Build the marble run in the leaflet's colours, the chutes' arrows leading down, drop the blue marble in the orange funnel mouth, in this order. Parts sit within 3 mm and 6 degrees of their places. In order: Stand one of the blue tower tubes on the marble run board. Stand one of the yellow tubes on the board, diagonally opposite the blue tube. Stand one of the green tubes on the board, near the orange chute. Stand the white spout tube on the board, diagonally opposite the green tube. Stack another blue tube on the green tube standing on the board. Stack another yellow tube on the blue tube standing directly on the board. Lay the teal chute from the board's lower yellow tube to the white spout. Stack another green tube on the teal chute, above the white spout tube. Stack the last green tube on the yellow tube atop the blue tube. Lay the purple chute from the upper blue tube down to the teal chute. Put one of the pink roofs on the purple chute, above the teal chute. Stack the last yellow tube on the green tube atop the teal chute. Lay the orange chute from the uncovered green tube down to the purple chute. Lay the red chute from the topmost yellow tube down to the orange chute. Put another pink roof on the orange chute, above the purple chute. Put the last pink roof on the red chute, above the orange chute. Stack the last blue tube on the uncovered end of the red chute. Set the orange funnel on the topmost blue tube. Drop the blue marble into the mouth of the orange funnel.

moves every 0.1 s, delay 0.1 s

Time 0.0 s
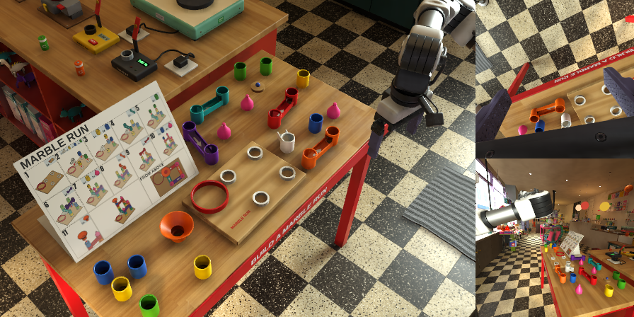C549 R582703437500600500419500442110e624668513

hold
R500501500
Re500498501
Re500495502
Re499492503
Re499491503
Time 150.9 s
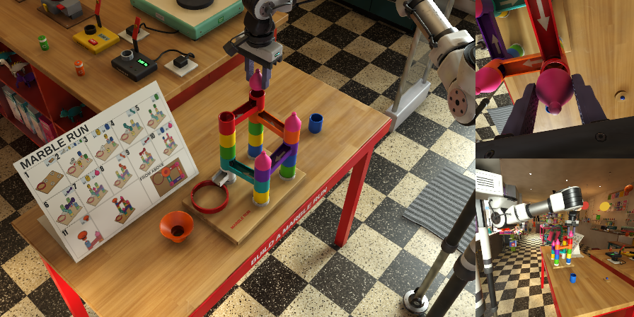C549 R513716502500600500425500566040e596660533

hold
R500505501
R500510501
R500511500
R500509500
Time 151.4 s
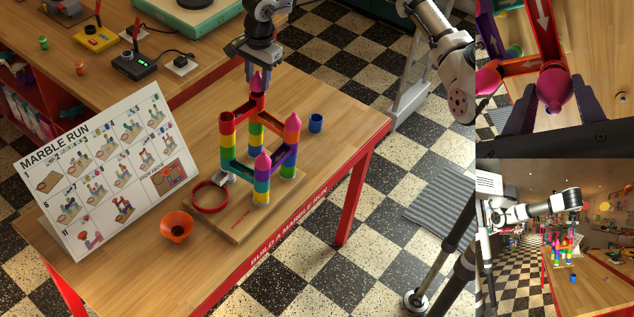C549 R513718502500600500425500566040e596661533

R500507500
R500506500
R500505500
R500505500
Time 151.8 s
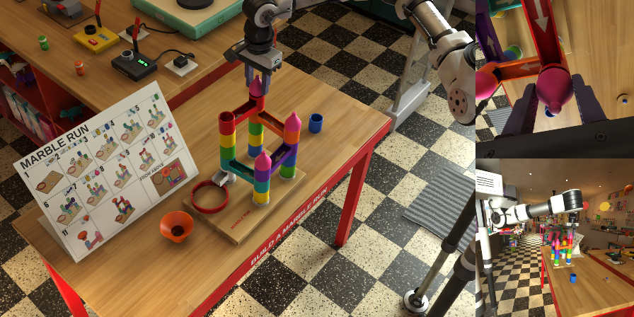C549 R513721502500600500425500566040e596663534

R500504500
R500504500
hold
hold
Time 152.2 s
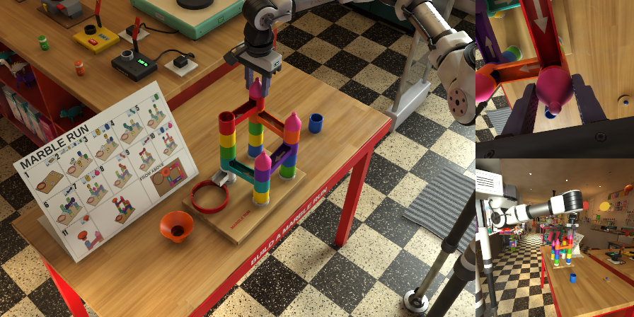C549 R513723502500600500425500566040e596663534

R500501500500500500528
hold
hold
hold
hold
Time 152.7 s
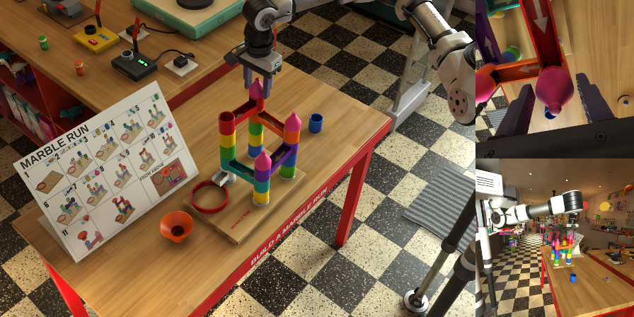C549 R513724502500600500425500566057e596664534

hold
R500498500
R500486500
R502475501
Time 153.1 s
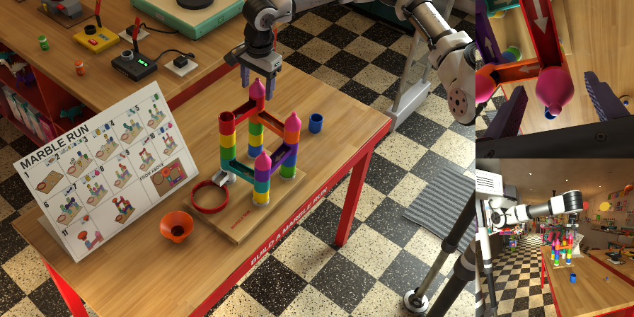C549 R513723502500600500425500566068e596663534

R510477506
R520490513
R531512521
R538531524
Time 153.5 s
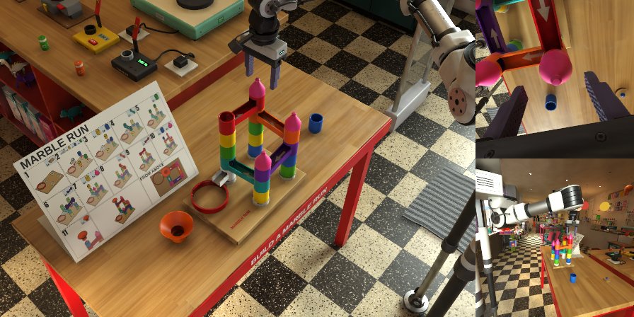C549 R517716504500600500425500566068e601660535

R541542526
R541544526
R540544526
R540544525
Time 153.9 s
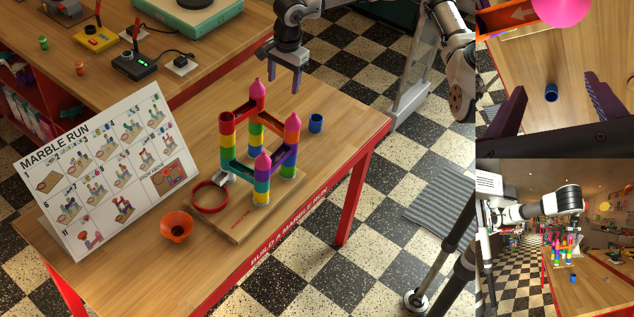C549 R533731515499600500425500566068e619667540

R539545524
R538546524e538525500
R535545522
R530543519
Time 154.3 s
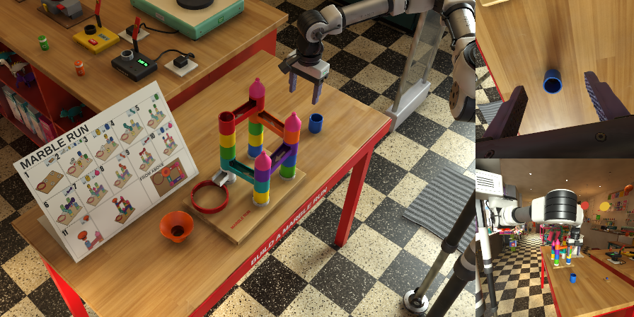C549 R548749525499600500425499566068e636676542

R522537514
R516533510
R510526506
R506519504
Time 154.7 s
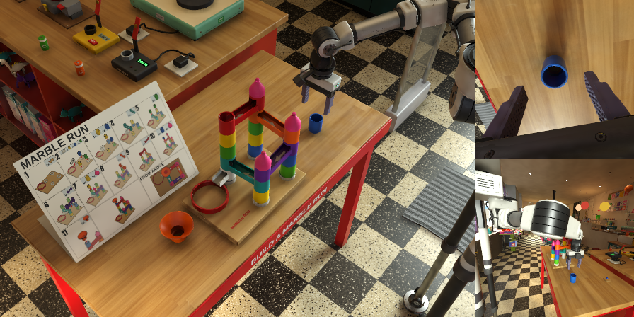C549 R558764530499600499425499566068e645684541

R502510501
hold
hold
hold
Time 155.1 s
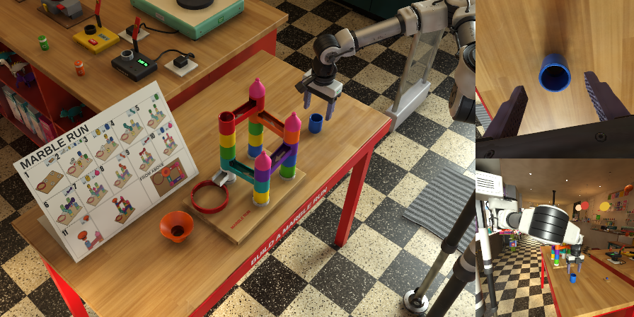C549 R560770531499600500425499566068e646687541

R500511500
R500523500
R500529500
R500527500
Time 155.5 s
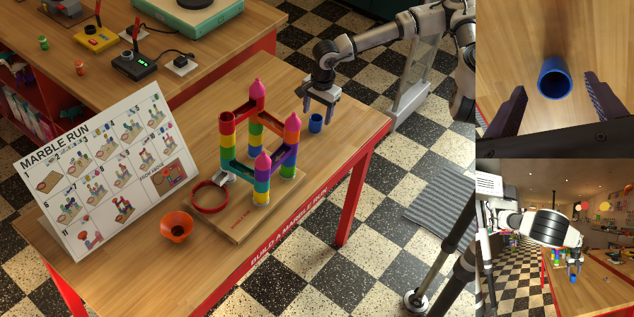C549 R559776531499600499425500566068e645689541

R500520500
R500513500
R500506500
hold
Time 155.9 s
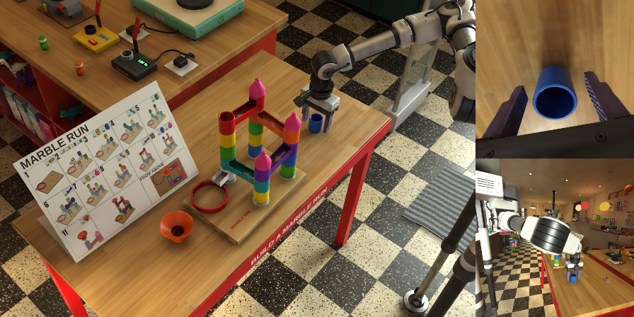C549 R559784531499600499425500566068e644694541

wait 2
R500500500500500500460
R500500500500500500460
R500500500500500500460
hold
R500500500500500500460
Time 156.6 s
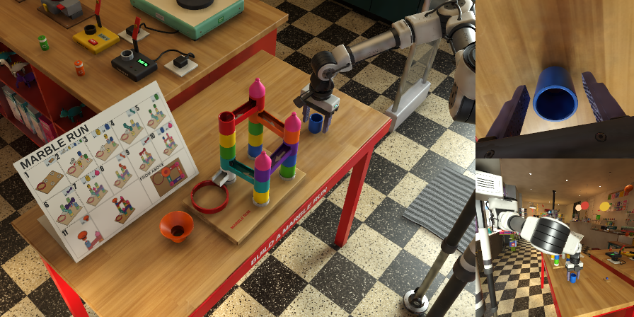C549 R559784531499600499425499566063e644694541

R500500500500500500460
R500500500500500500490
R500500500500500500490
R499493500500500500490
R499480500
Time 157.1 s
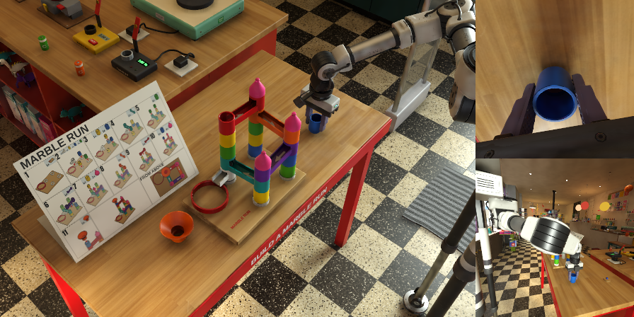C549 R559784531499600499425500566041e644694541

R497464497
R495452493
R490445487e495474500
R485443481e489475501
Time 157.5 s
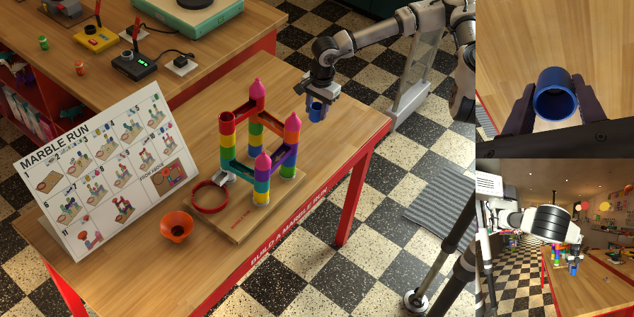C549 R558771530499600500425499566041e645686541

R481444475
R477447471
R475451467
R472453465
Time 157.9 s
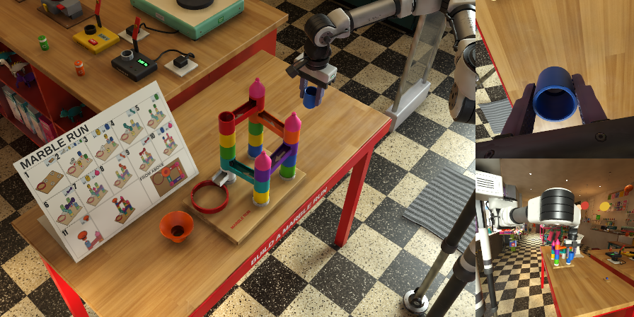C549 R550745519499600500425499566041e638675541

R471455463
R470457462
R469459462
R467459462
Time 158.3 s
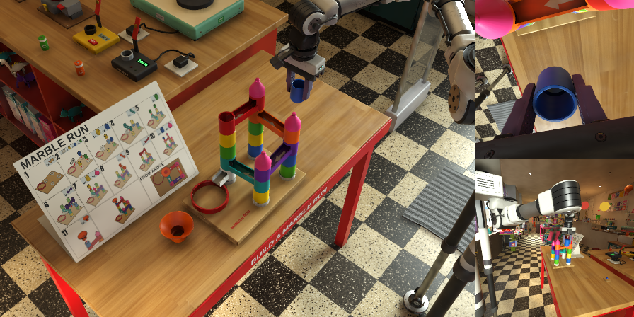C549 R538727504499600500425499566041e623665540

R464461463
R461463464
R456467467
R451473471
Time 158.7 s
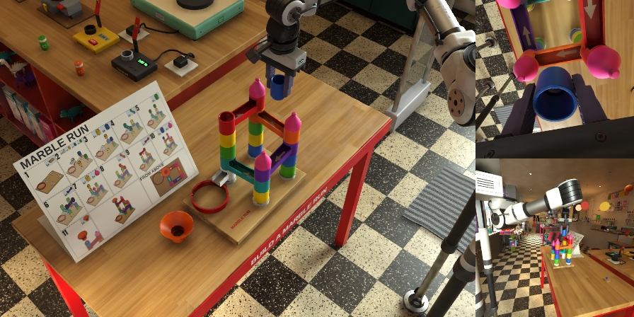C549 R523711489500600500425500566041e604656534

R447483478
R446496485
R452508492
R464518496
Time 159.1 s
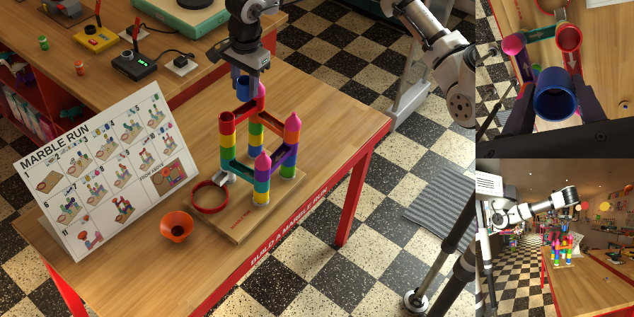C549 R502706480501600499425501566041e582653523

R477522498
R488521499
R496515501
R499507501
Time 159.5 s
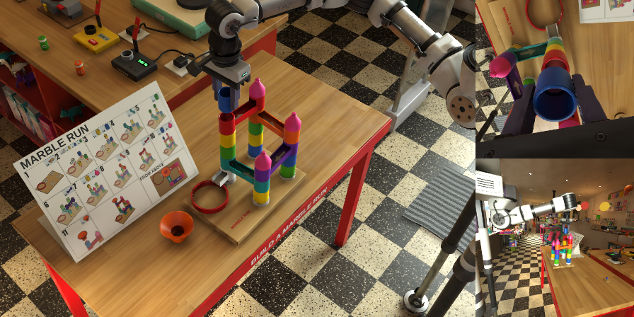C549 R493714479501600500425501566041e573658518

R500502501
R500500500
hold
R500503500
R500508500
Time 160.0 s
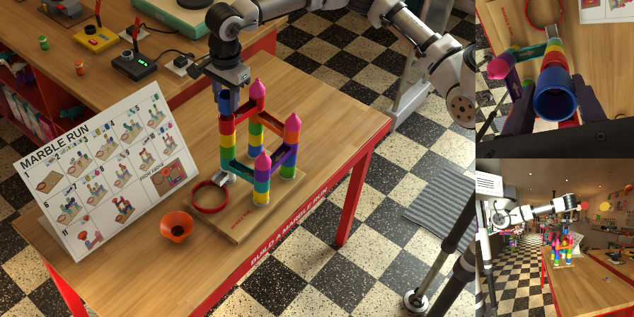C549 R493715479500600500425500566041e573659519

R500511500
R500510500
R500507500
R500506499
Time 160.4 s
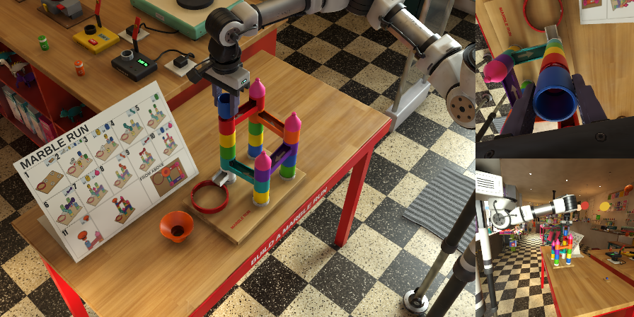C549 R493718479500600500425500566041e573661519

R500506499
R500505500
R500504501
R500504500
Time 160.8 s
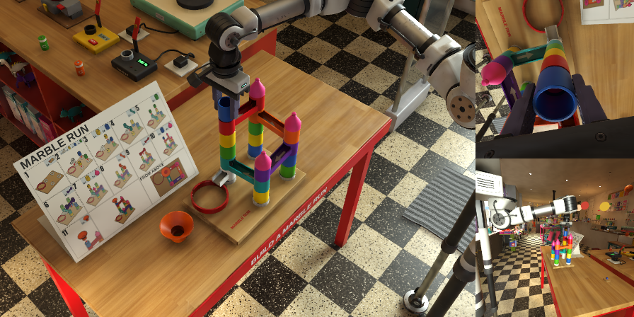C549 R493721479500600500425501566041e573662519

R500503500
hold
R500501500
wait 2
R500501500500500500540
R500501500500500500540
R500501500500500500540
R500501500500500500540
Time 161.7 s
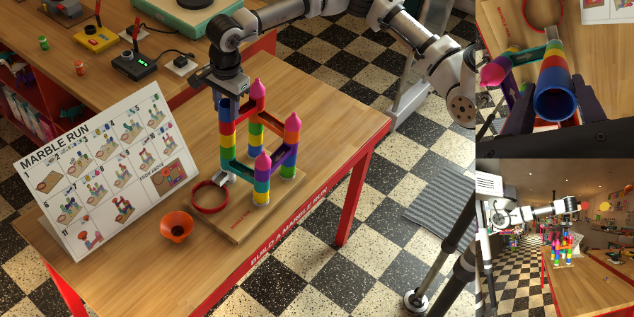C549 R493722479500600500425500566041e573662520

R500501500500500500540
R500500500500500500540
R500500500500500500536
hold
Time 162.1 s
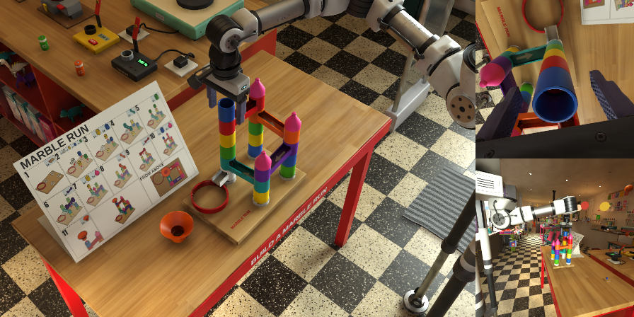C549 R493722479500600500425500566081e573662520

hold
hold
R500492500
R500478500
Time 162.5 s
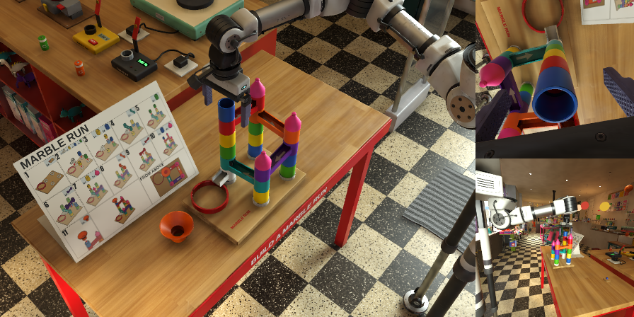C549 R493722479500600500425501566110e573662520

R494477492
R485493478
R476516465
R471534458
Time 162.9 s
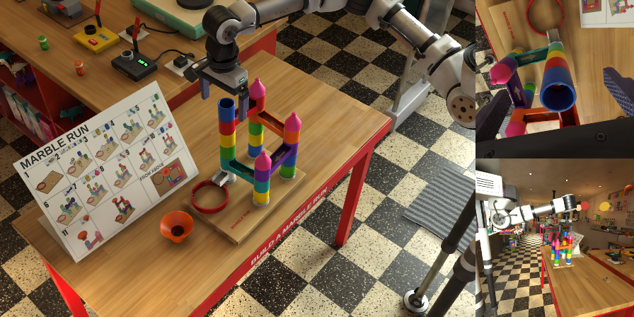C549 R490716476500600500425501566110e570660516

R469542456
R469545456
R470546456
R470548457
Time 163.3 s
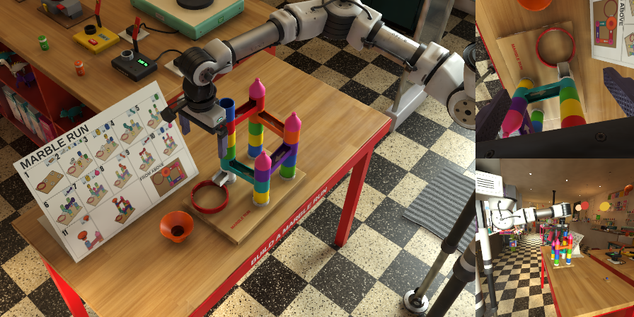C549 R478731458501600500425501566110e555668502

R471548460
R474548463
R478545469
R483540476
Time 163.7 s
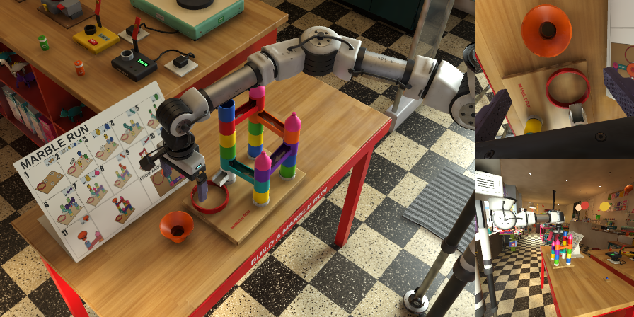C549 R467752441502600500425502566110e544681484

R489533485
R494526492
R497517497
hold
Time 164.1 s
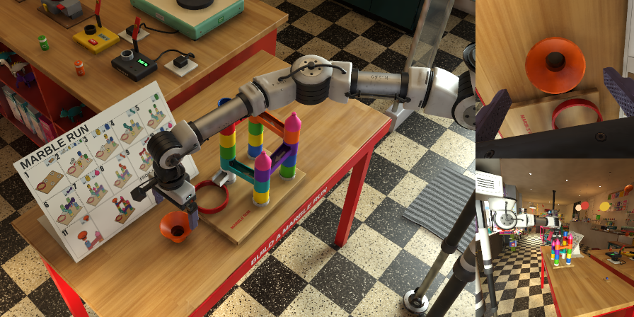C549 R462766433502600500425502566110e540690472

R499502500
R500500500
hold
R500506501
R499517501
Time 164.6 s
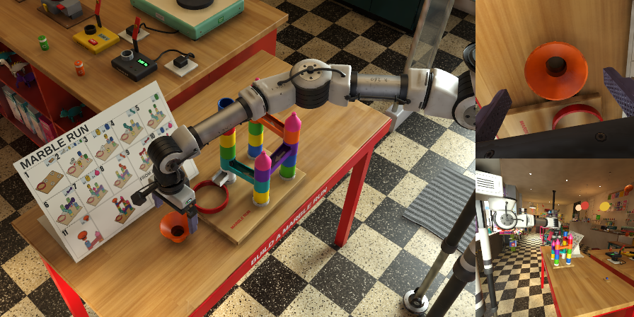C549 R462768433502600500425501566110e540691472

R499526500
R499528500
R500524500
R500516499
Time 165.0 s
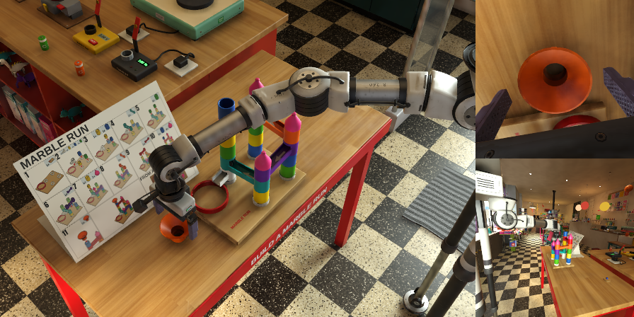C549 R461777433502600500425501566110e540696469

R500509500
hold
R500501500
hold
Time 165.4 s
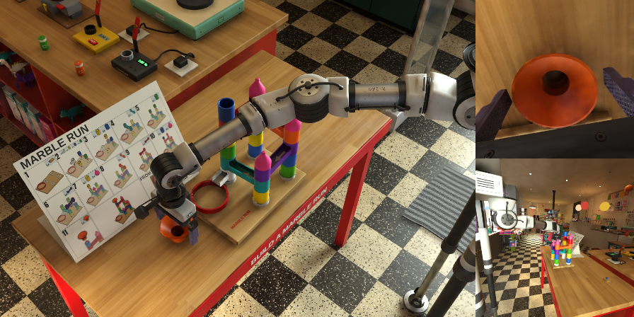C549 R461782433502600500425501566110e540699468

hold
R500500500500500500460
R500500500500500500460
R500500500500500500460
hold
R500500500500500500460
R500500500500500500460
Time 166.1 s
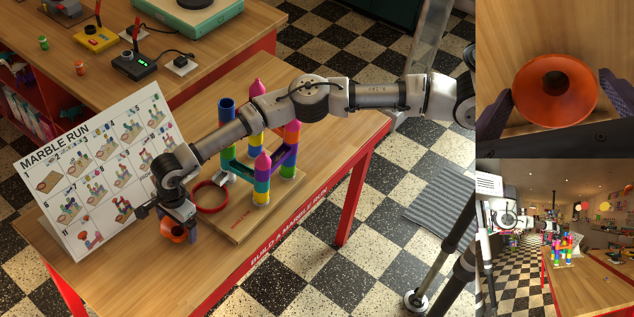C549 R461782433502600500425501566093e540699468

R500500500500500500490
R500500500500500500490
R501493500500500500490
R501480501
R504463504
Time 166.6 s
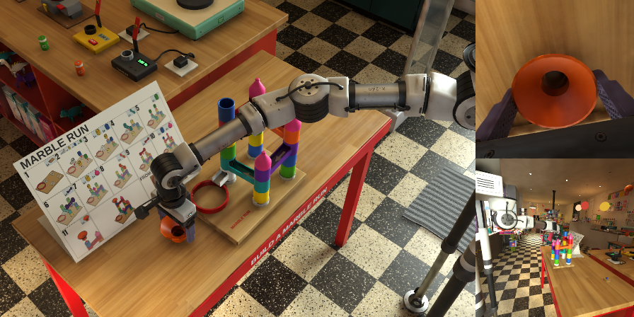C549 R462781433502600500425501566085e540698468

R509450508
R516447513
R522451519
R525459521
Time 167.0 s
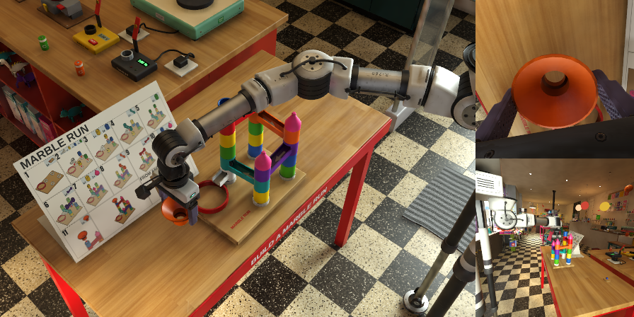C549 R465763436501600500425501566085e542687479

R524468519
R520479516
R515491513
R510498508
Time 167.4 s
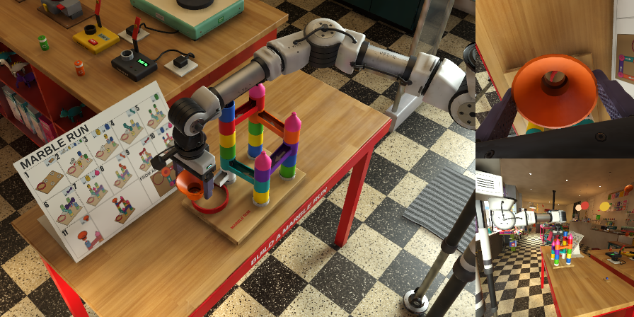C549 R474748444500600500425500566085e548677493

hold
hold
hold
B504499500
